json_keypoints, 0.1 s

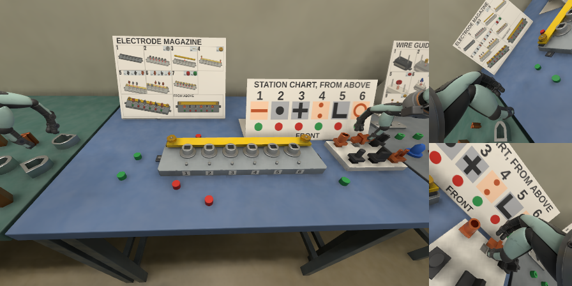R 646 -487 71, 0 0 -100, 100 -2 0, 33, tips 13 17 105, 18 62 106, 3 62 105. L 563 341 137, 0 0 -100, -98 21 0, 35, tips 13 -15 105, 17 -63 106, 4 -63 105. Base. Head -3 18. Camera 293 -5 341, 76 -5 -65, -5 -100 2
{"right": {"points": [646.8, -487.0, 190.8, 620.0, -486.7, 70.9, 672.7, -487.7, 70.7], "thumb": [12.8, 17.0, 104.7], "index": [17.7, 62.5, 105.8], "middle": [3.3, 62.1, 105.4]}, "left": {"points": [562.6, 340.9, 257.1, 535.6, 346.7, 137.0, 589.9, 335.3, 137.1], "thumb": [12.6, -15.3, 104.5], "index": [17.4, -63.3, 105.7], "middle": [3.9, -63.4, 104.7]}, "base": [0.0, 0.0, 0.000], "head": [-0.052, 0.314]}

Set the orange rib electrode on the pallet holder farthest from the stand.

{"right": {"points": [647.0, -487.2, 192.0, 618.3, -486.9, 72.2, 674.8, -488.0, 71.9], "thumb": [12.8, 14.7, 104.6], "index": [17.7, 64.0, 105.8], "middle": [3.3, 63.3, 105.4]}, "left": {"points": [562.4, 340.7, 257.2, 535.5, 346.5, 137.1, 589.8, 335.1, 137.2], "thumb": [12.5, -14.6, 104.9], "middle": [3.9, -63.9, 104.6]}, "base": [0.0, 0.1, 0.000]}
